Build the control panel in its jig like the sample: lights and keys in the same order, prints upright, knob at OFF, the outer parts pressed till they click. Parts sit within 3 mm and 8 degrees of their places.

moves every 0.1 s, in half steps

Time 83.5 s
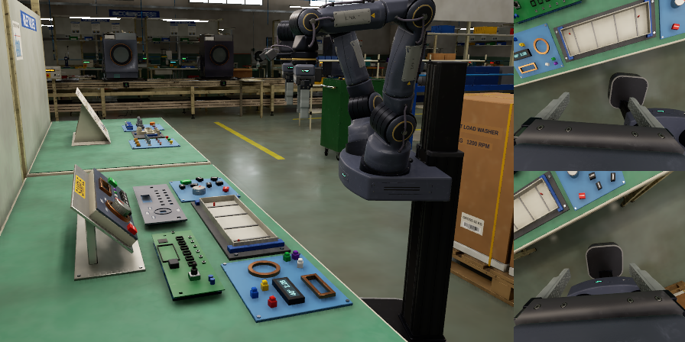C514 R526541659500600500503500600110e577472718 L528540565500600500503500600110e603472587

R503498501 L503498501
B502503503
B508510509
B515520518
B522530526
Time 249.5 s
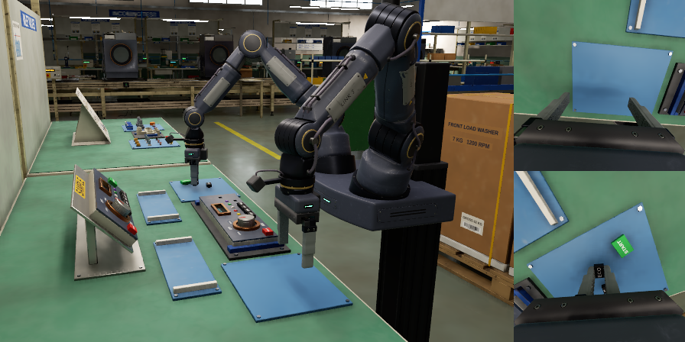C514 R446611655500600500507500600017e497494667 L517596470500600500468500595110e567487503

R550458424500538500500
R563472404500550500500
R568490395499556498500
R570496390500560500500
R569498393500560500500e522482427
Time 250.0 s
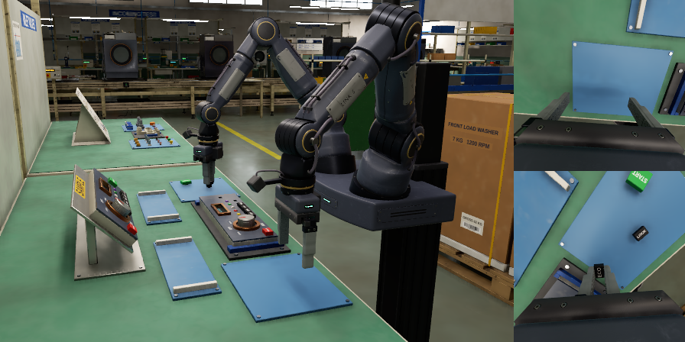C514 R461605630500600501551500586017e505485650 L517596470500600500468500595110e567487503

R572500390500560500500
R570500390498560501500
R568498395498558501500
R565498399498556501500
R553502421500544500500
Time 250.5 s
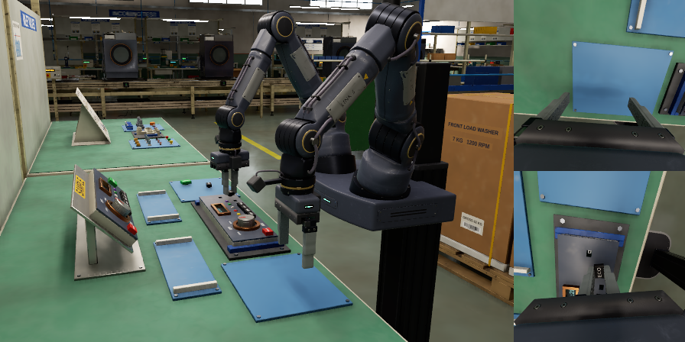C514 R480605600499600501588500547017e515482627 L517596470500600500468500595110e567487503

R539504441500532500500
R522504470497518499500
R509502490497508499500
hold
hold
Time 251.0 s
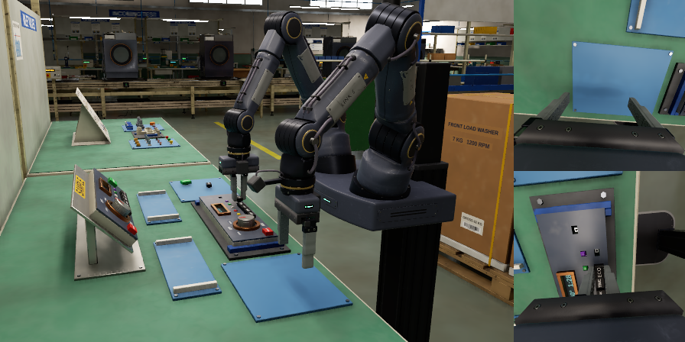C514 R486607592500600501595500532017e518482620 L517596470500600500468500595110e567487503

hold
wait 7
R499502503
R497506503
R499510503
R501516502
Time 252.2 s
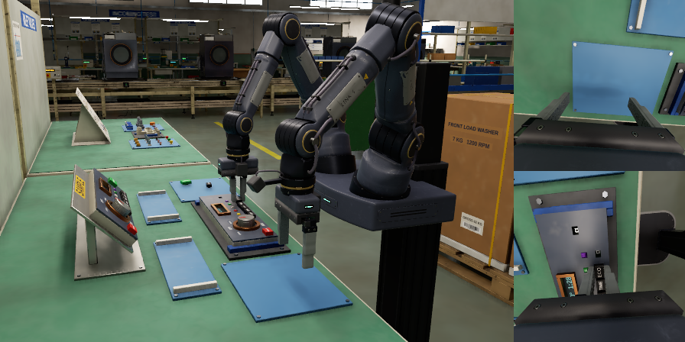C514 R485608592500600501595500532017e517483619 L517596470500600500468500595110e567487503

R501518502
R501524504
R501526502
R501522504
R501510504
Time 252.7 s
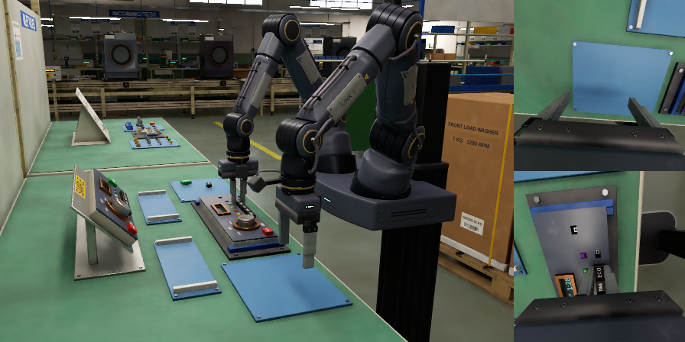C514 R485609592500600500595500532017e516484618 L517597470500600500468500595110e567487503

R500496504
R501492504
hold
hold
R501494502
hold
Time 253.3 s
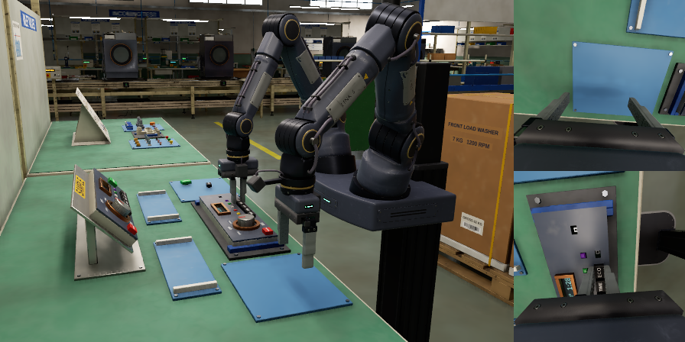C514 R485609592500600501595499532017e517484619 L517596469500600500468500595110e567487503

hold
hold
R501500502
R501502502498500501510
R501500502498500501506
R501498502
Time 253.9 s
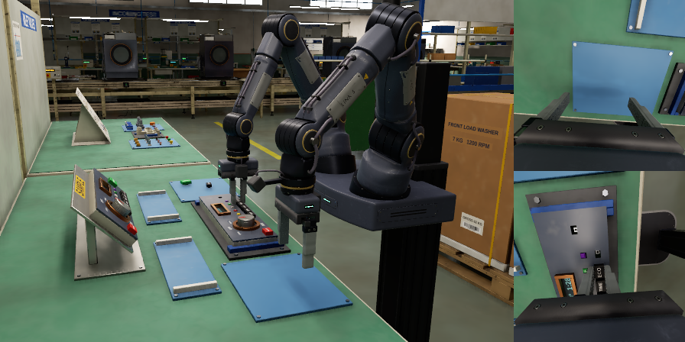C514 R485609592500600500595500532025e517484619 L517596470500600500468500595110e567487503

hold
hold
hold
hold
R501490502
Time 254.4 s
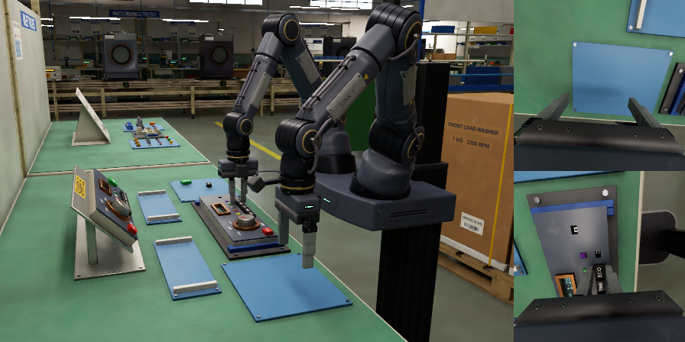C514 R485609592500600500595500532023e517484619 L517596470500600500468500595110e567487503

R501480504
R498478512
R492484523500502500505
R480492553500504500500
R467498584500504500500
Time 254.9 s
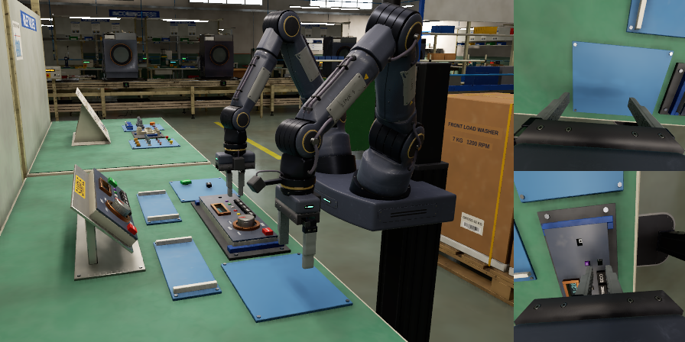C514 R482605600500600500595500530023e517481624 L517596469500600500468500595110e567487503

R458500605500504500500
R456498610500506500500
R455498615500506500500e475502572
R454500617500506500500e477506572
R453500615501506502500e478508565
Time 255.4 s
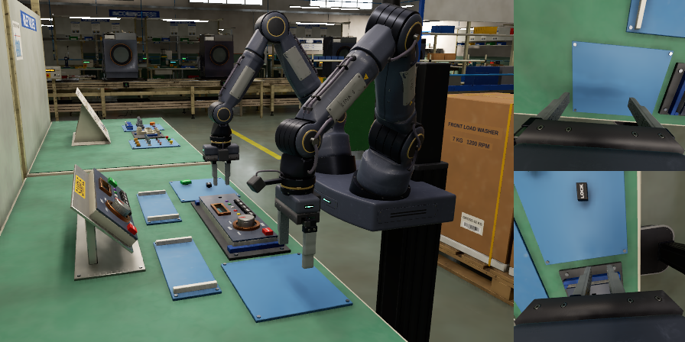C514 R469605630500600500597500525028e511481643 L517596470500600500468500595110e567488503

R453500615501506502500
R456502610500506500500
R459506602502506499500
R468514582
R478522558500502500500
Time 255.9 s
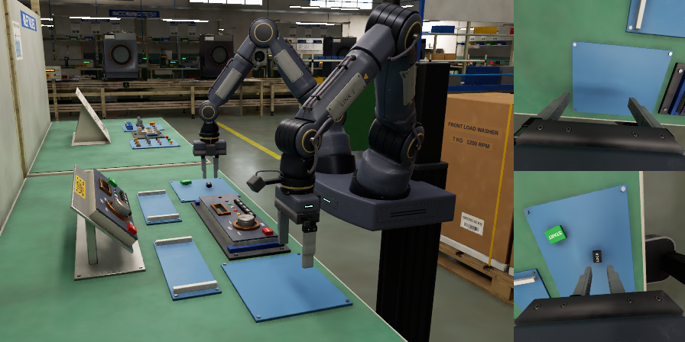C514 R458608656500600500598500521028e505485657 L517596470500600500468500595110e567487503

R487518533
R495510515501502502500
hold
R502500499
hold
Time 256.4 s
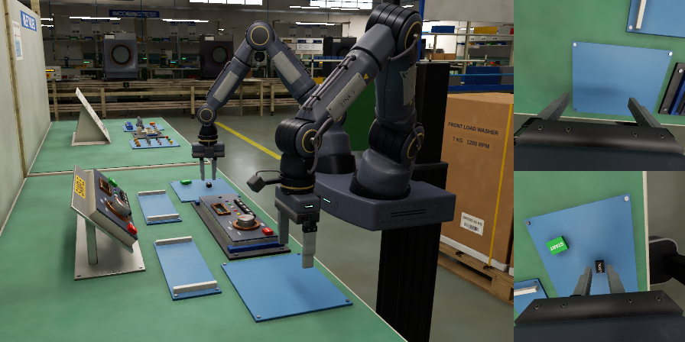C514 R457610659500600500598500520028e503487659 L517596470500600500468500595110e567487503

hold
R503504501
R504512500499500498500
R504518500
R502520499
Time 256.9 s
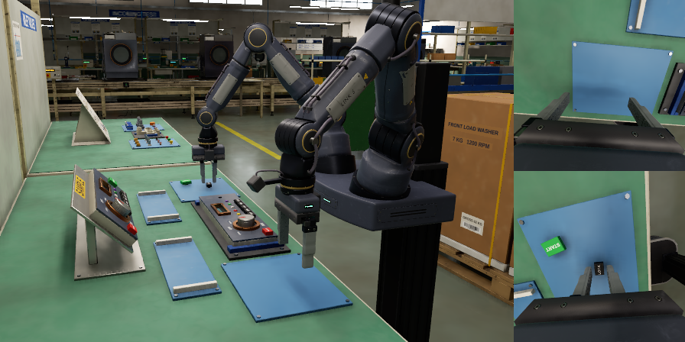C514 R457613659501600500598499520028e501489658 L517596470500600500468500595110e567487503

R502516499
R501508502
R501502502
hold
R502500499500500500481
hold
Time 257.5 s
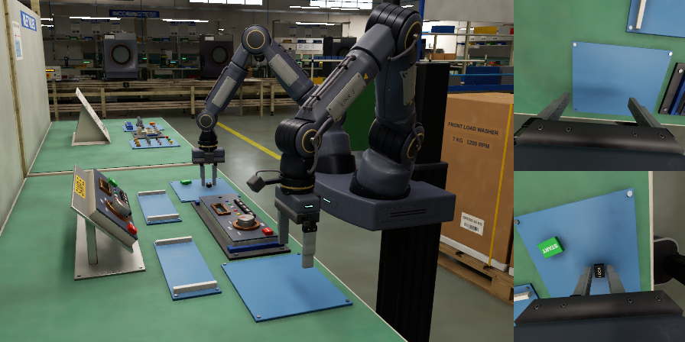C514 R457615659501600500598499520028e499490658 L517596470500600500468500595110e567487503

hold
hold
hold
hold
hold
hold
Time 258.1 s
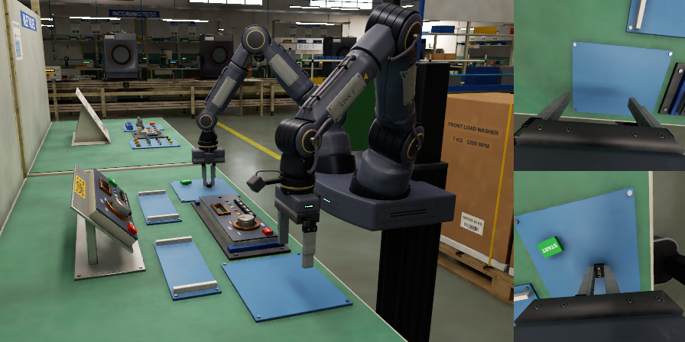C514 R457615659501600500598499520017e499490658 L517596470500600500468500595110e567487503

R505482496
R510466483
R523458450500498500500
R538460416500494500500
R548474393501492502500
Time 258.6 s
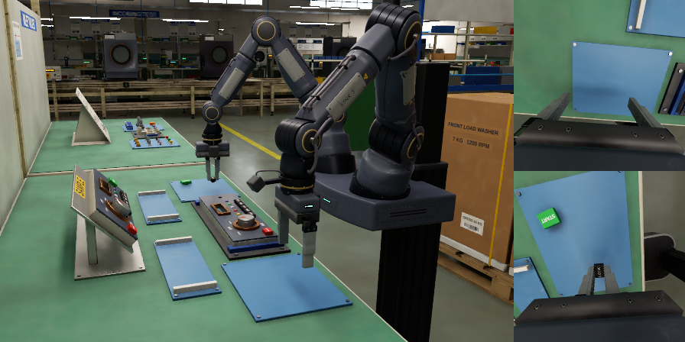C514 R462607648500600500598500522017e506484653 L517596470500600500468500595110e567487503

R552490382500494500500
R555498377500494500500
R553500380500492500500
R553500380498492501500
R550500388497494499500e519502441
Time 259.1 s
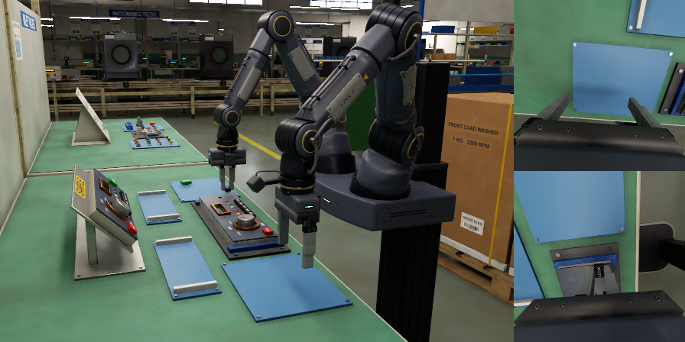C514 R477606612500600500596500529017e513481634 L517596470500600500468500595110e567487503

R543500408497494499500e515504451
R532502434e511506461
R518502463500498500500e506504476
R507502486500498500500
R501500497
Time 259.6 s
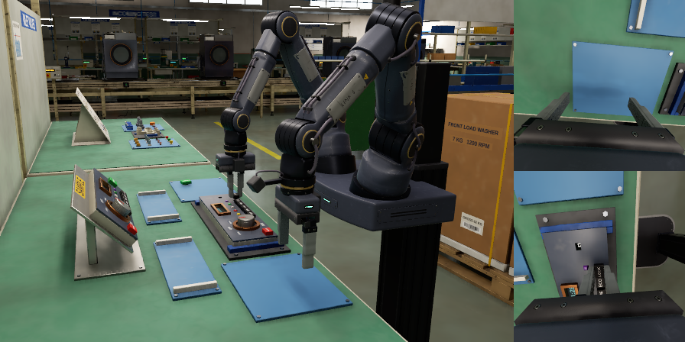C514 R483607599500600500595500532017e516482625 L517596470500600500468500595110e567487503

hold
R501498502
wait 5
R501502504
R500506504
R500510504
R501516502
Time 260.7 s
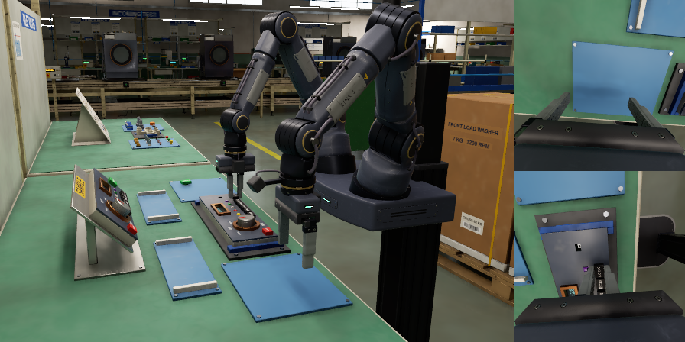C514 R483608599500600500595500532017e515482625 L517596470500600500468500595110e567487503

R503518501
R501522504
R501522504
hold
R501510504499500498500
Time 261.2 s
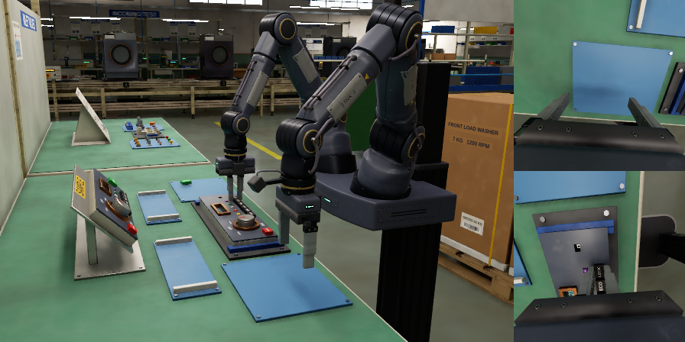C514 R483609599500600500595500532017e514483624 L517596470500600500468500595110e567488503

R501498504
R501494504
R501492504
hold
hold
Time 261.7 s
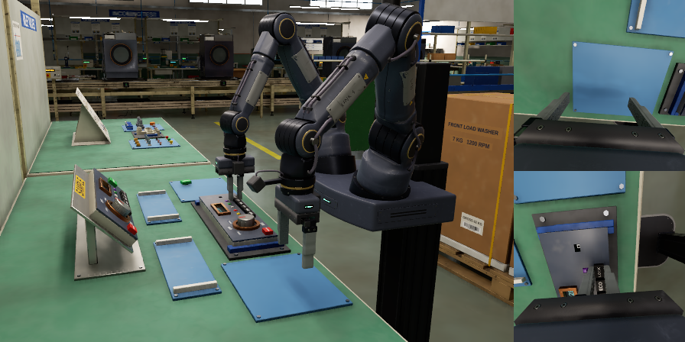C514 R483609599501600500595499532017e515483624 L517596469500600500468500595110e567487503

hold
R501498502
R501502502500500500510
R501500502498500501506
hold
R501500504500500500500
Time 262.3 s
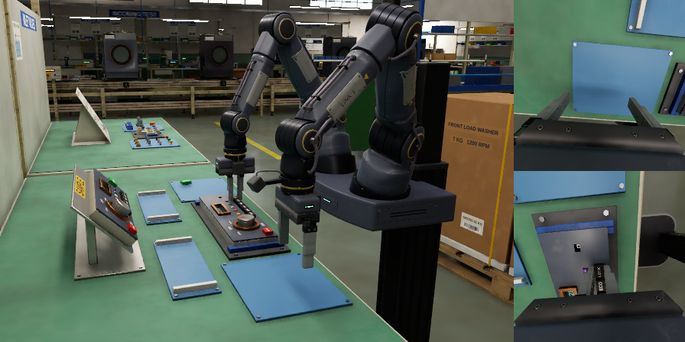C514 R483609599500600499595500532017e514483624 L517596470500600500468500595110e567487503

hold
R501498502
R501496502
R501488502
R501480504
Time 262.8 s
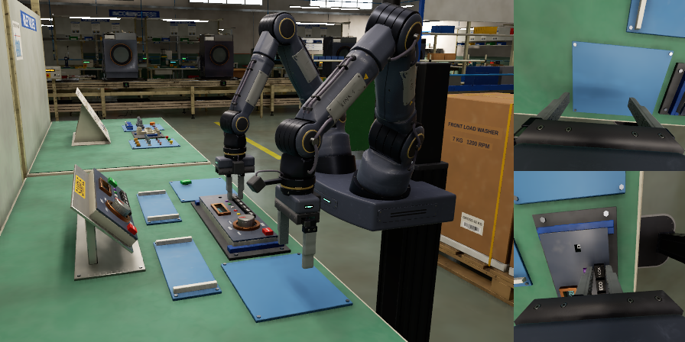C514 R483608599500600500595500532023e515482625 L517596470500600500468500595110e567487503

R494480513500492500500
R483486528500480500512
R459492559500458500500
R440498588500436500500
R429500608500424500500
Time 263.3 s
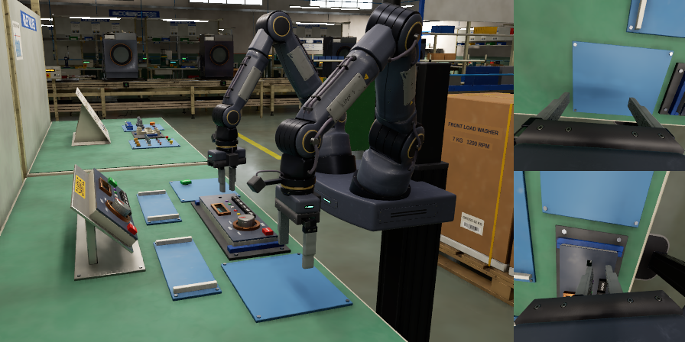C514 R474605611501600500581500559024e511482637 L517596470500600500468500595110e567487503

R428500612499420503500
R427498613499418503500
R426498611501418502500
R423500615502416499500
R426500611502418499500
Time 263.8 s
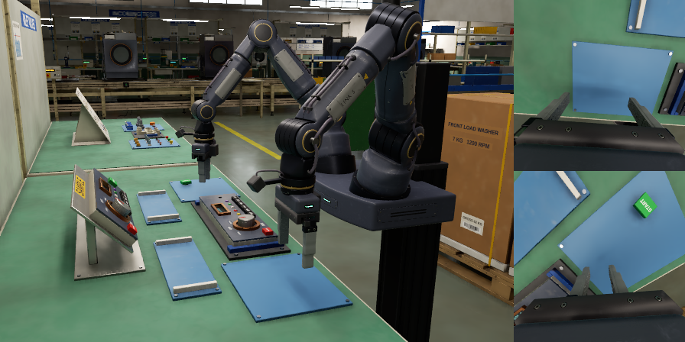C514 R453605641500600500517500599035e502488661 L517596470500600500468500595110e567487503

R428502610501420502500
R433504602501424502500
R442514587500436500500
R459522564500454500500
R478520537501472502500
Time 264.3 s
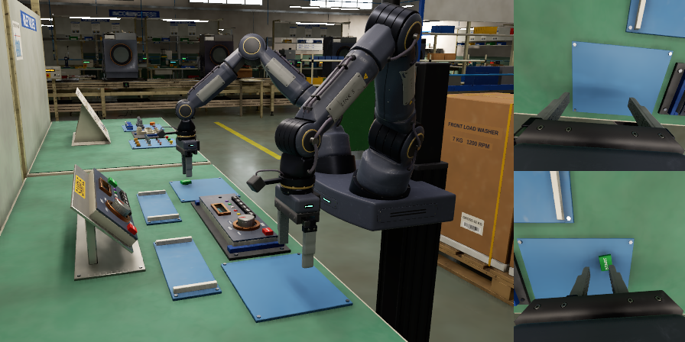C514 R437608666501600500457501590035e496499676 L517596470500600500468500595110e567487503

R491512516501486502500
R499504503
hold
hold
hold
hold
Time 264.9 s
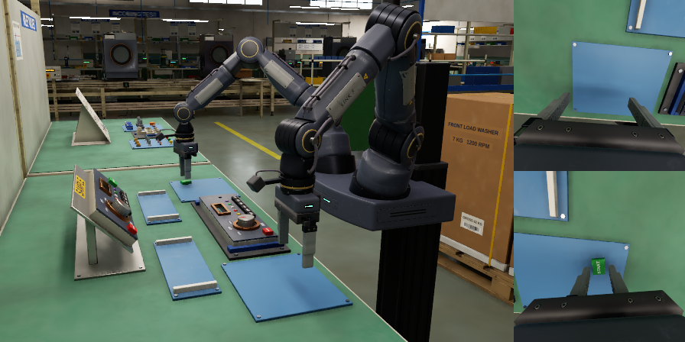C514 R435610668500600500451500587035e495500677 L517596470500600500468500595110e567487503

hold
R502498499
hold
R502498499
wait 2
R502504499
R502512499
R502518499
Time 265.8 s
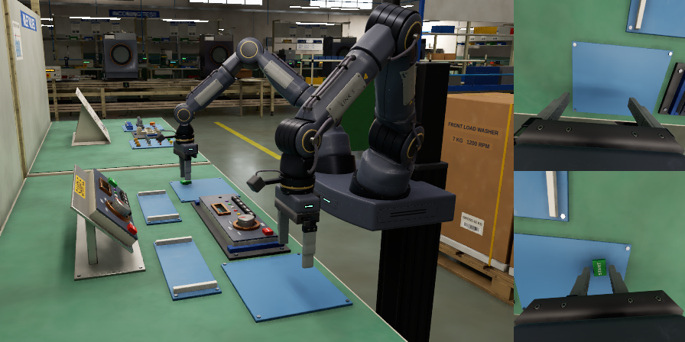C514 R436612668500600500451500587035e494501676 L517596470500600500468500595110e567487503

R503520501
R503516501
R503508501
hold
hold
R500500500500500500480
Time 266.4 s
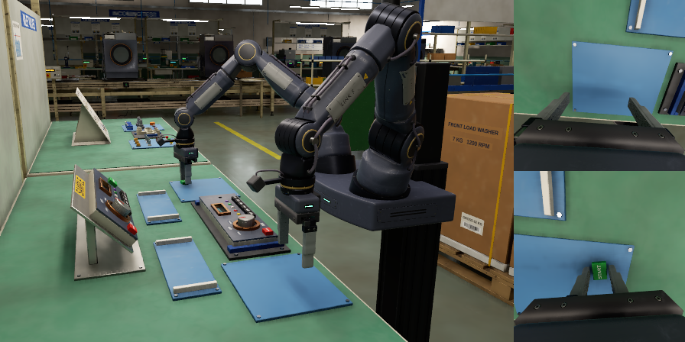C514 R436615668500600500451500587035e493503676 L517596470500600500468500595110e567487503

hold
hold
hold
hold
hold
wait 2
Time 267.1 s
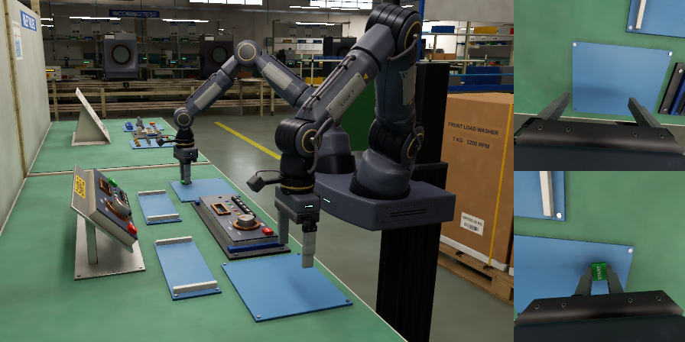C514 R435615668500600500451500587025e493503676 L517596470500600500468500595110e567487503

R505484496500504500500
R512468487500512500500
R527458459500532500500
R543458434500556500500
R553470410500574500500
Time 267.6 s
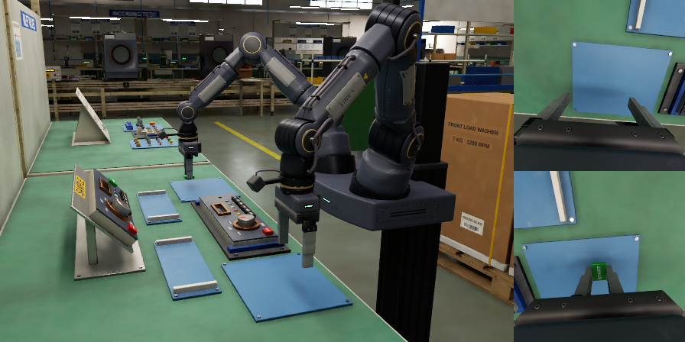C514 R441607659500600500474500596025e497495671 L517596470500600500468500595110e567487503

R559488399500584500500
R562498396500588500500
R563498398500588500500
R565498397497590499500e519478428
R563500398497588499500e520482425
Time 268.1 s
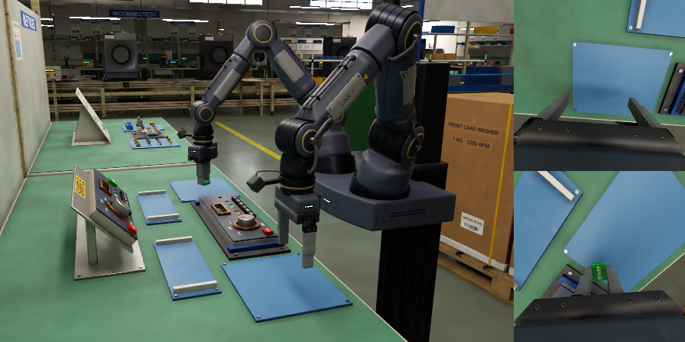C514 R457606631500600500552500585025e503486651 L517596470500600500468500595110e567487503

R560500401500584500500e526486419
R556498407500580500500e530490417
R546500426500564500500e525494432
R533502448498548501500
R518502474498528501500
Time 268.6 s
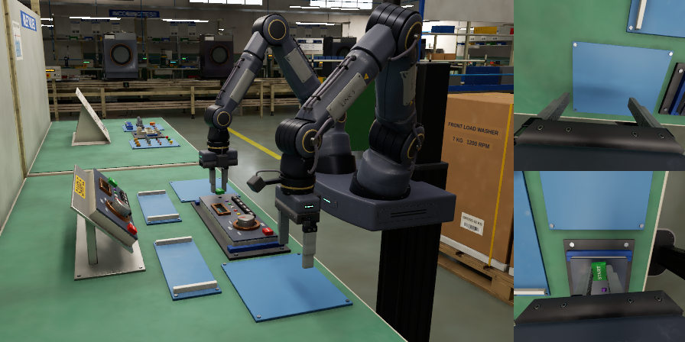C514 R469606610500600501592500540025e510484632 L517596469500600500468500595110e567487503

R508502488
R504500499500502500500
hold
R501498502
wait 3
R501500504
hold
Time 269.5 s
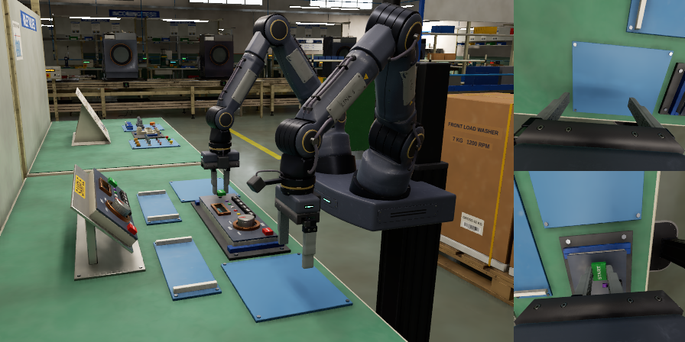C514 R471606607500600500595500532025e510484631 L517596470500600500468500595110e567487503

hold
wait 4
R500502504
R500504504499502498500
R499510503
R501516502
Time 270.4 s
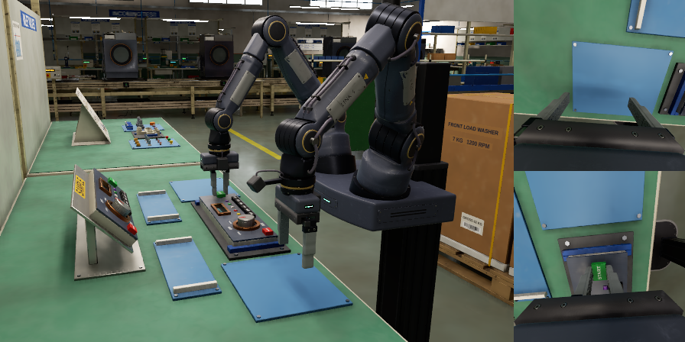C514 R471608608501600500595499531025e509485630 L517596470500600500468500595110e567487503

R501518502
R501526504
R501530504500500500500
R501530504
R501508504
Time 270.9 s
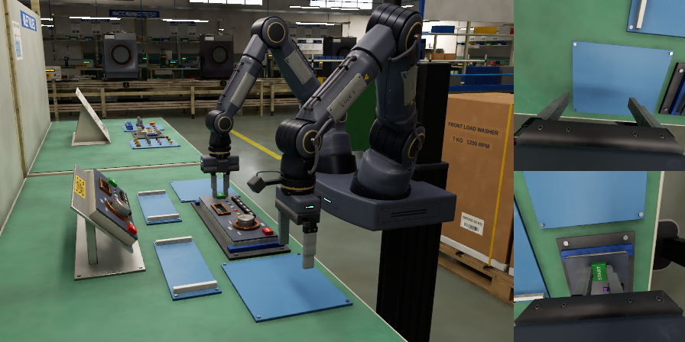C514 R471609608500600500595500531025e508486630 L517597470500600500468500595110e567488503

R501494504
R501490504
hold
R501492504
hold
hold
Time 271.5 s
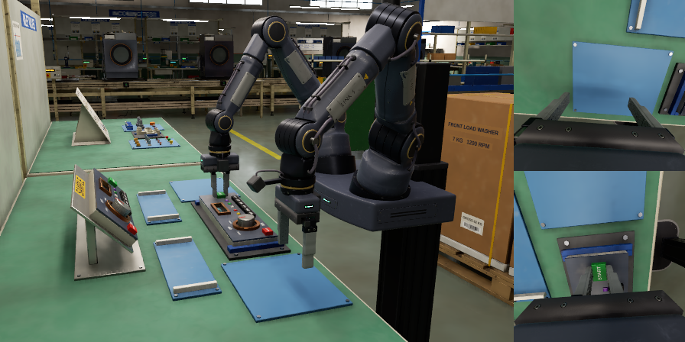C514 R471609607500600500595500531025e509485630 L517596469500600500468500595110e567487503

R501498504
R501500504500500500510
R501500504500500500506
hold
hold
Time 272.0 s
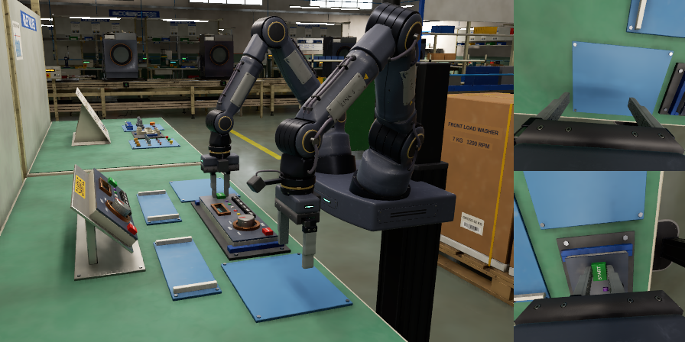C514 R471609608500600500595500531027e509485630 L517596470500600500468500595110e567487503

hold
hold
R501496502
R501482502500496500500
R500464506500490500540
R500442515498468501540
